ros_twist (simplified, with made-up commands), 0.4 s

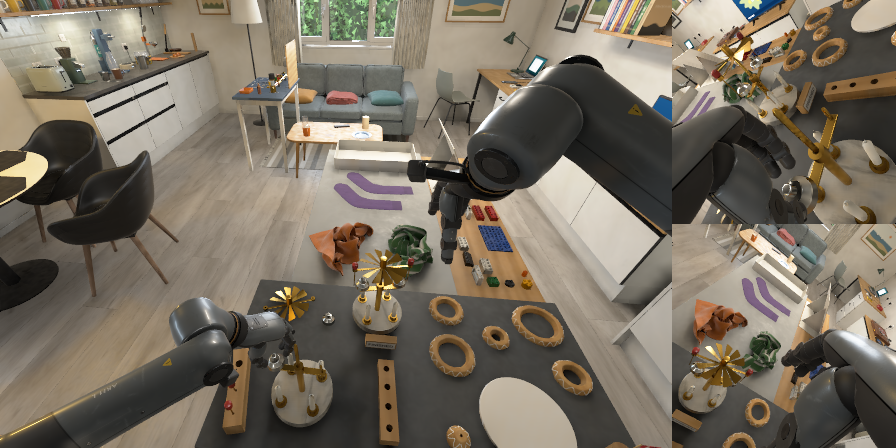R 538 -91 484, 0 0 -100, 100 0 0, 96, tips 17 -13 122, 29 106 123, 6 107 125, -18 107 121. L 445 203 170, 1 -1 -100, -76 65 -2, 33, tips 16 -20 124, 25 -68 125, 6 -70 125, -14 -43 56. Base. Camera 135 15 792, 78 14 -62, 17 -98 0

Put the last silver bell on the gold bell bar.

right_twist: {linear: {x: 0.000, y: 0.000, z: 0.000}, angular: {x: 0.00, y: 0.00, z: 0.00}}
right_gripper: {position: 0.096}
right_thumb: {thumb_x: 0.000, thumb_y: 0.000, thumb_z: 0.000}
right_index: {index_x: 0.000, index_y: 0.000, index_z: 0.000}
right_middle: {middle_x: 0.000, middle_y: 0.000, middle_z: 0.000}
right_ring: {ring_x: 0.000, ring_y: 0.000, ring_z: 0.000}
left_twist: {linear: {x: 0.080, y: -0.027, z: 0.056}, angular: {x: 0.00, y: -0.01, z: -0.06}}
left_gripper: {position: 0.054}
left_thumb: {thumb_x: 0.001, thumb_y: 0.016, thumb_z: 0.000}
left_index: {index_x: 0.002, index_y: -0.022, index_z: 0.000}
left_middle: {middle_x: 0.000, middle_y: -0.022, middle_z: 0.000}
left_ring: {ring_x: 0.000, ring_y: 0.004, ring_z: 0.017}
cmd_vel: {linear: {x: 0.000, y: 0.000}, angular: {z: 0.000}}
